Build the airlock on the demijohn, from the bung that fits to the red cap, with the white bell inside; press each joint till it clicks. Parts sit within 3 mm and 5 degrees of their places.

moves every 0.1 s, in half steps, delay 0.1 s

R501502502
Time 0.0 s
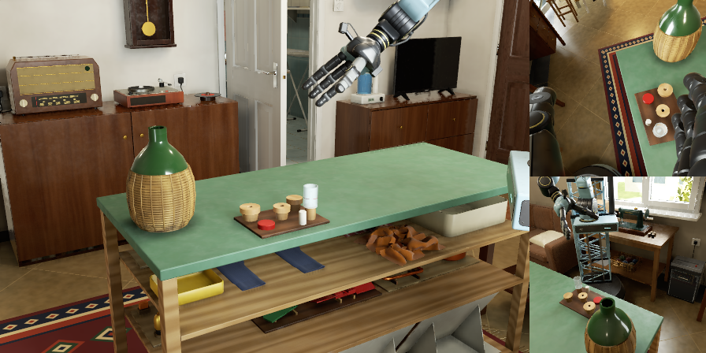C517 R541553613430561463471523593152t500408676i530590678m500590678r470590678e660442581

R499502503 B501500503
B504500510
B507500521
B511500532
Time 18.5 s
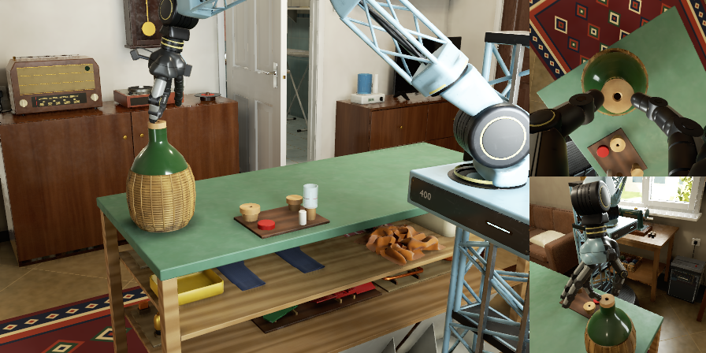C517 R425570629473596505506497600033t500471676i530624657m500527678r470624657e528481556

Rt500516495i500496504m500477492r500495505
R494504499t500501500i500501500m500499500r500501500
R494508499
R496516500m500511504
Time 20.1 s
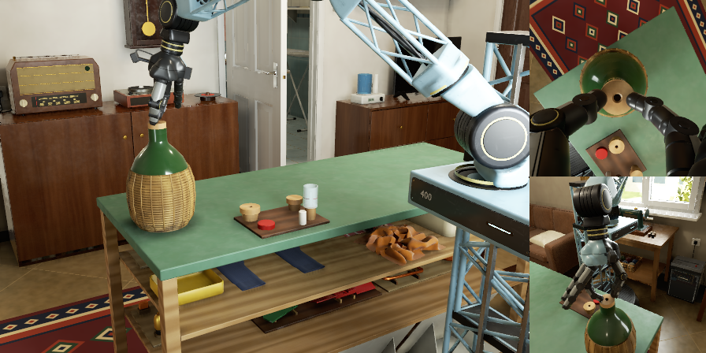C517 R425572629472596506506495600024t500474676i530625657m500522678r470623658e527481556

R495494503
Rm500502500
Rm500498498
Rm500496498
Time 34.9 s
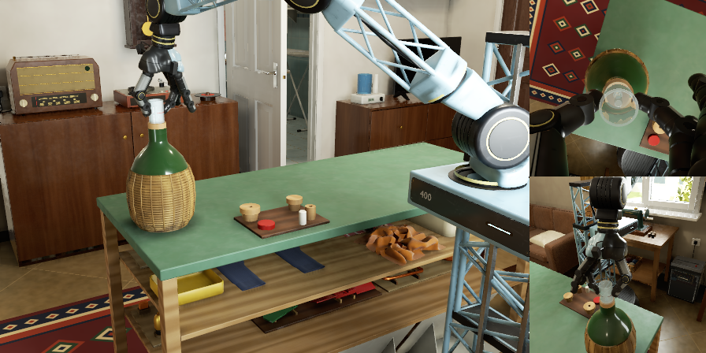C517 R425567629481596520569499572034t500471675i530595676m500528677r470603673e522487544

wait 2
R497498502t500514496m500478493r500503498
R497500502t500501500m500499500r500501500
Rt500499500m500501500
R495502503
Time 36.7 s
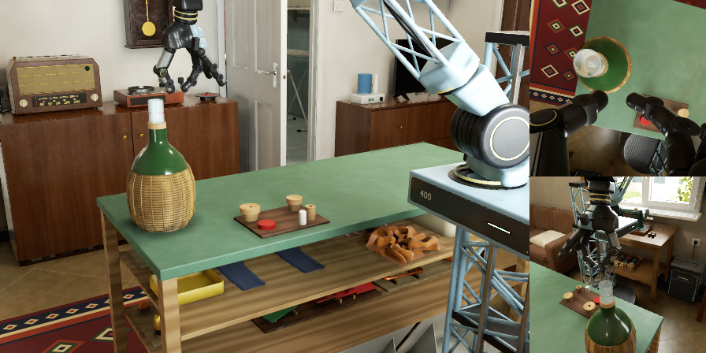C517 R441552628482596522575499566022t500476674i530621660m500521676r470621660e534474537

R591564494501520497500
R589568498501520497500
R588570497500522496500
R587570495500522496500
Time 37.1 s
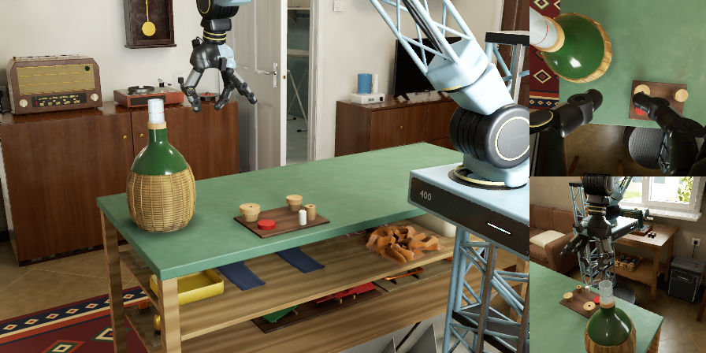C517 R463565626486596524585499553038t500468676i530625657m500529678r470624657e542468530

R585570496501524497500
R585572496501524497500
R584572494501522497500
R582574495501522497500
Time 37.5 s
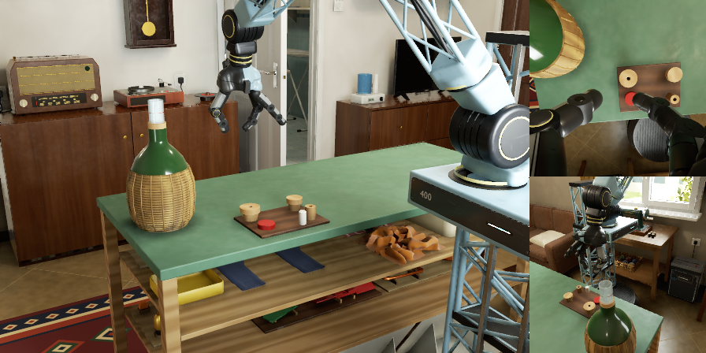C517 R482580625491596526592498538038t500468676i530625657m500529678r470624657e545466525

R582574498501522497500
R581576496501522497500
R578578496501522497500
R578580496501520497500
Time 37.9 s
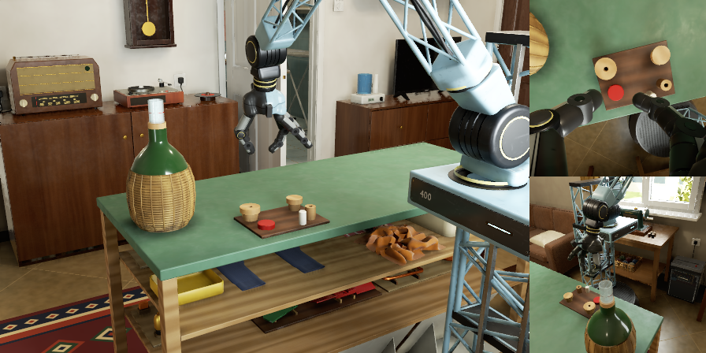C517 R500595623496596527597497523038t500468676i530625657m500529678r470624657e545467523

R576582497501520497500
R574584498501518497500
R569588497501516497500
R561588499499516498500
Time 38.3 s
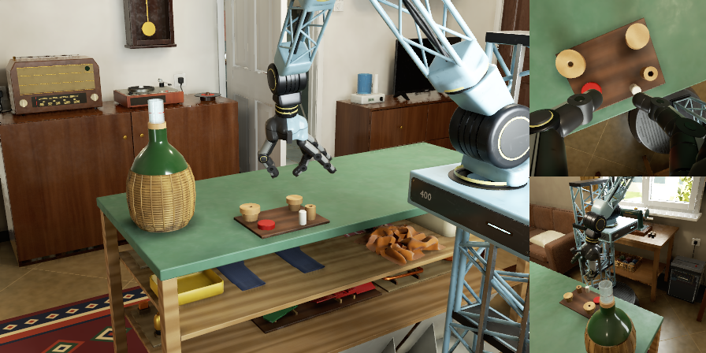C517 R516612622501596528599496509038t500468676i530625657m500529678r470624657e541469525

R547582499499514498500
R532574499500510500500
R518556498
R508538502500502500500
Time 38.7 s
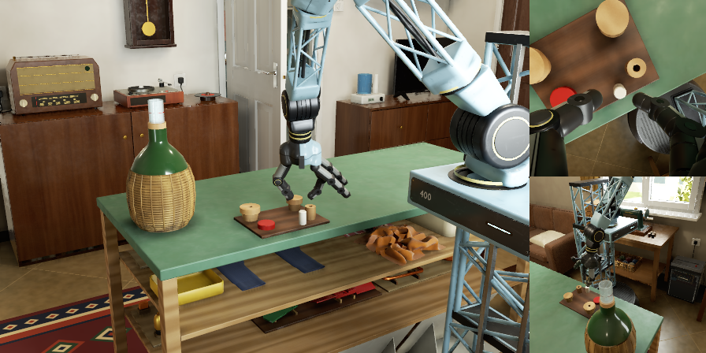C517 R525628621504596528600496500038t500468676i530625657m500529678r470624657e535473533

R501520502
R497510502
hold
hold
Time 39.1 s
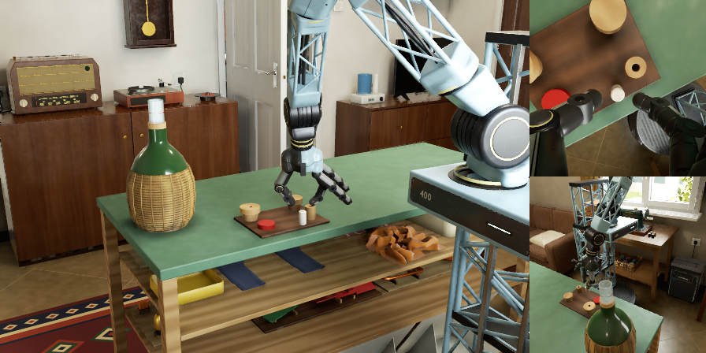C517 R526631621504596528600496500038t500468676i530625657m500529678r470624657e533475536

hold
hold
R499504503
hold
hold
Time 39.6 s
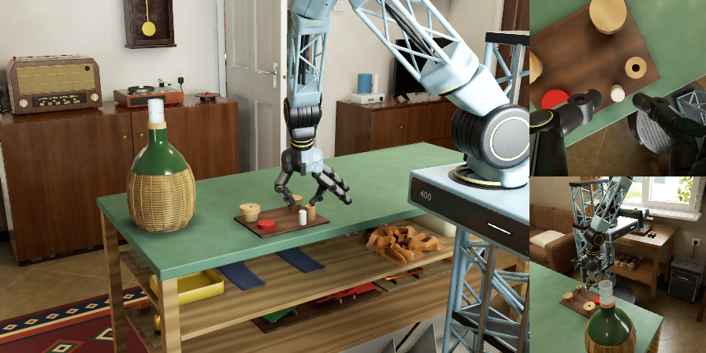C517 R526631622504596528600496500038t500468676i530625657m500529678r470624657e533475537

R498504501
hold
R498506501
R500514500
R501522502
R499530503
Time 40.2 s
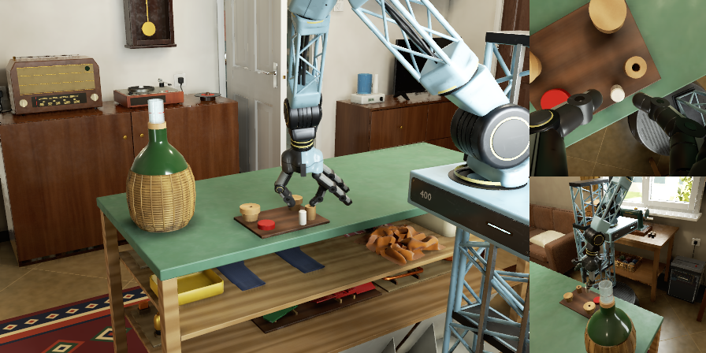C517 R526632621504596528600496500038t500468676i530625657m500529678r470624657e533475537

R499532503
R498528501
R498520501
R497512502
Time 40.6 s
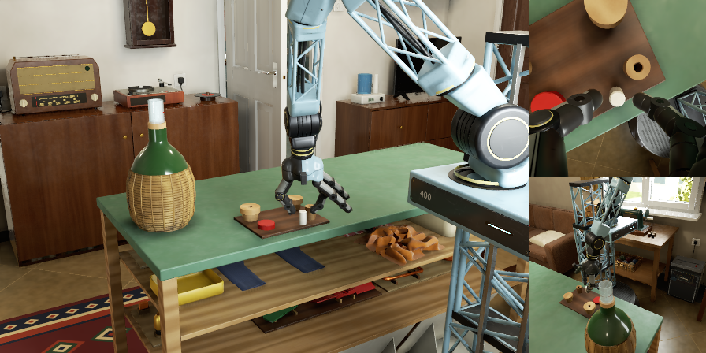C517 R526637621504596528600496500038t500468676i530625657m500529678r470624657e531477542

R497506502
hold
hold
Rt500501500m500499500
R499504503t500504500m500496500
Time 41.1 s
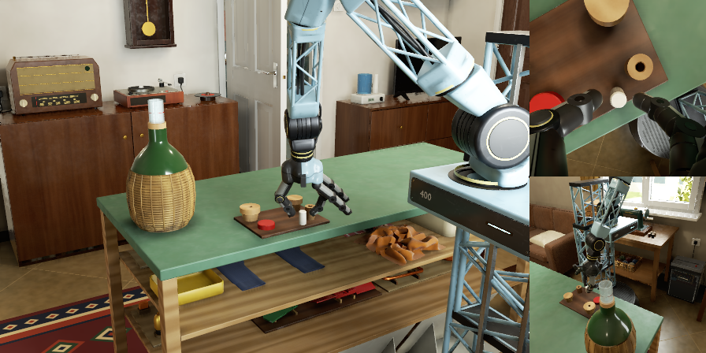C517 R526639621504596528600496500038t500468676i530625657m500529678r470624657e530477543

hold
Rt500504500m500496500
Rt500504500m500496500
Rt500504500m500496500
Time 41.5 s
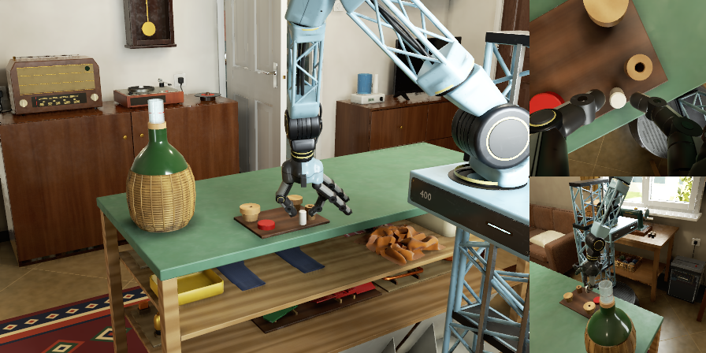C517 R526639622504596528600496500031t500472675i530625657m500526678r470624657e530477543

Rt500504500m500496500
Rt500504500m500496500
Rt500504500m500496500
Rt500504500m500496500
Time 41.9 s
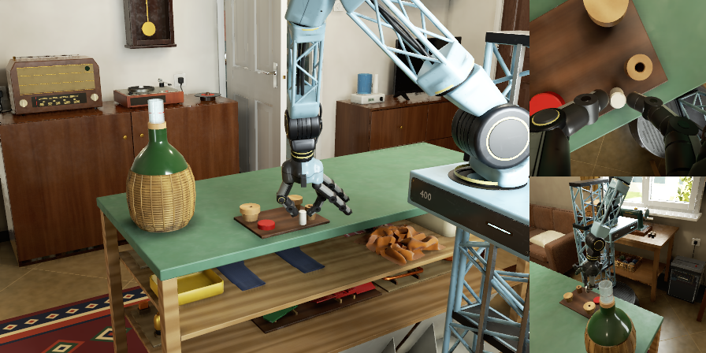C517 R526639621504596528600496500021t500477675i530625657m500521678r470624657e530477543

Rt500499500m500500501
Rt500503499i500498502m500495498r500498502
Rt500506498i500493506m500489496r500493506
Rt500509497i500493506m500486494
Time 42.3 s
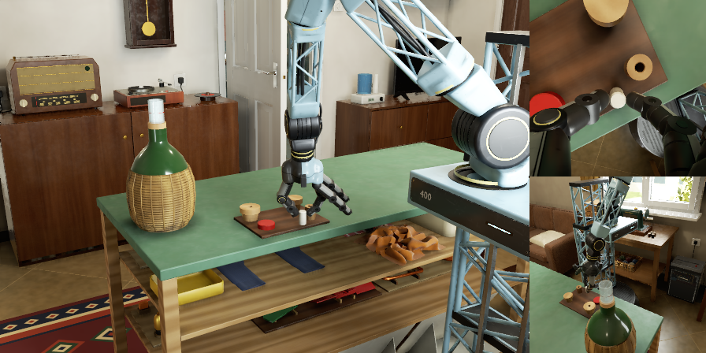C517 R526639621504596528600496500019t500478676i530624658m500519678r470624658e530477543

R498502501i500492506r500492506
R498492501t500509497i500492506r500492506
R498480501i500492506r500492506
R498468501i500492505r500492505
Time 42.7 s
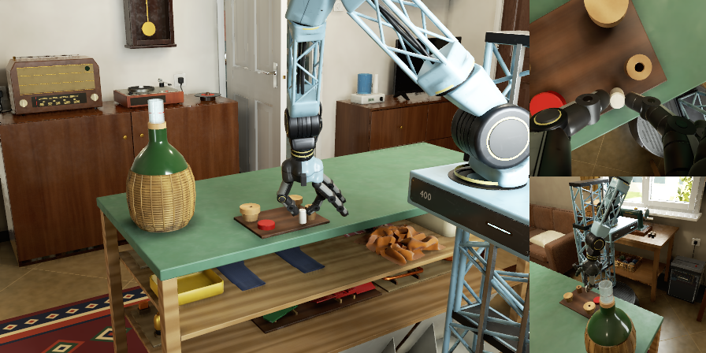C517 R526638622504596528600496500016t500478675i530614665m500518677r470614666e531477543

R498466501i500492505r500492505
R499480503t500509497i500492505r500492505
R499496503i500492505r500492505
Ri500492504
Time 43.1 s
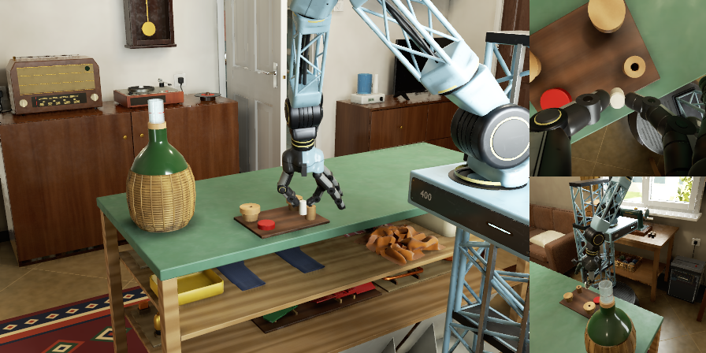C517 R526631621504596527600496500016t500478675i530604672m500518677r470604672e533474537

hold
R498502501i500495502
R497490502497498499500
R495476503496494500500
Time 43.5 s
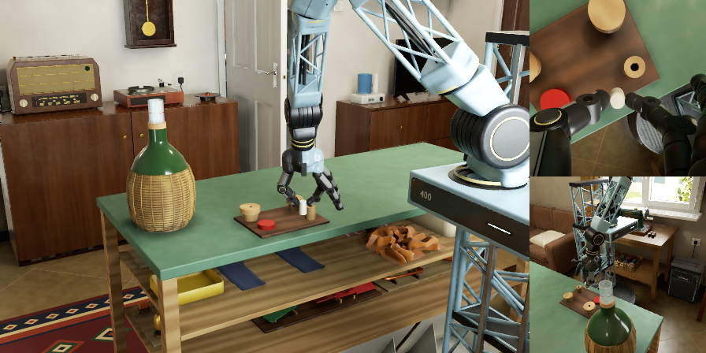C517 R526631621504596527600496500016t500478675i530597675m500518677r470600675e533474537

R489456505492490503500
R481440507490486504500
R467426507488482507500
R452418507486478509500
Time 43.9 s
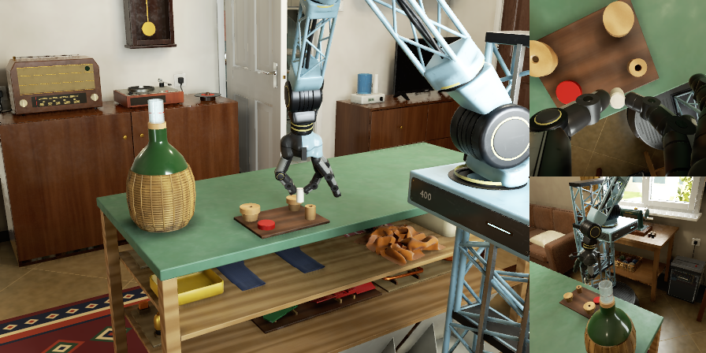C517 R524620622500598522600498509016t500479675i530596676m500518677r470599675e540469537

R442416509488474507500
R434420508490472506500
R427424508493472507500
R422428507493474507500
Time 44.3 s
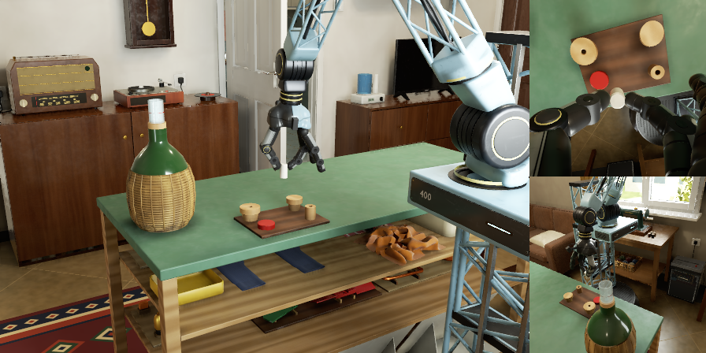C517 R511602622491599513596505527016t500478675i530596676m500518677r470599675e552460538

R417432507497474507500
R415432509500474504500
R416434506503474505500
R413436505505476504500
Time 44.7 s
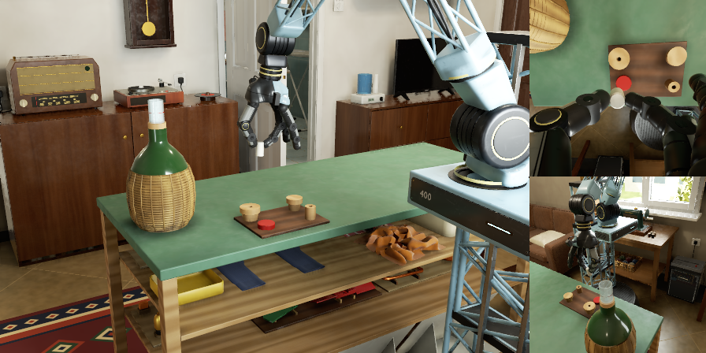C517 R495587624485598510589509545016t500478675i530596676m500518677r470599675e555457540

R411440505507478503500
R409440506508478502500
R408442504508480502500
R408442504507484500500
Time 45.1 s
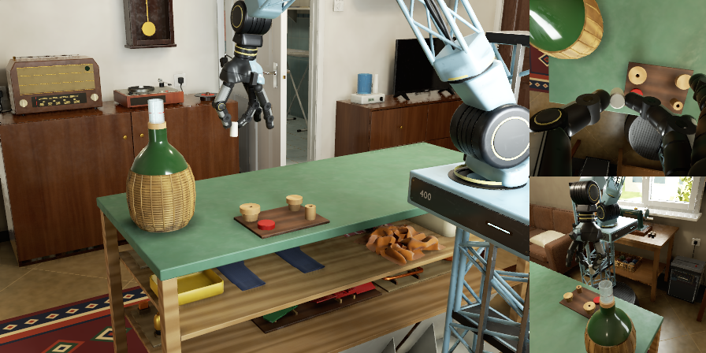C517 R477573624482598512580507559016t500478675i530596676m500518677r470599675e554459539

R407444507509486499500
R407444509509486499500
R407444509507488500500
R407444507507490500500
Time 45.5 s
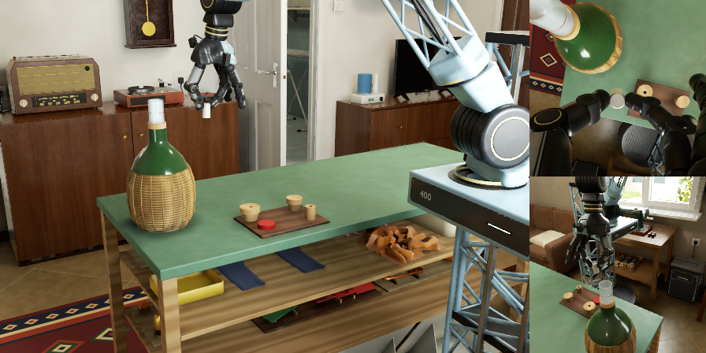C517 R458561625482597516573503568016t500478675i530596676m500518677r470599675e547463538

R406448505506492498500
R406452505504494500500
R416460506503496501500
R429472507503496501500
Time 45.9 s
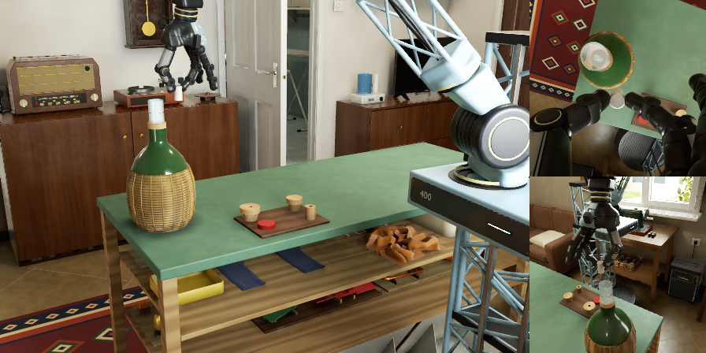C517 R439549626482597519570499571016t500478675i530596676m500518677r470599675e537471541

R448488504
R464504504
R483506503499500503500
R493504504
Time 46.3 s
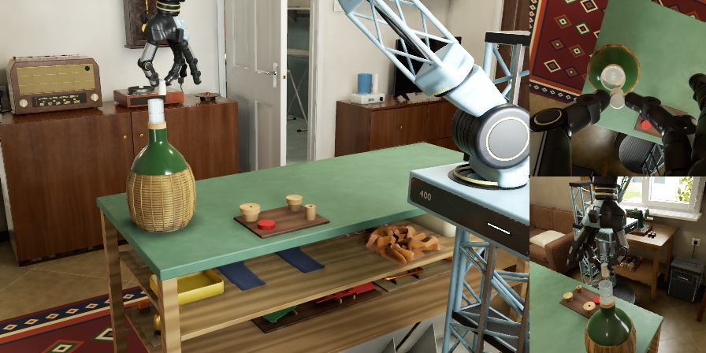C517 R430547626482596519569498572016t500478675i530596676m500518677r470599675e530477545

hold
hold
R487506506
R479508511
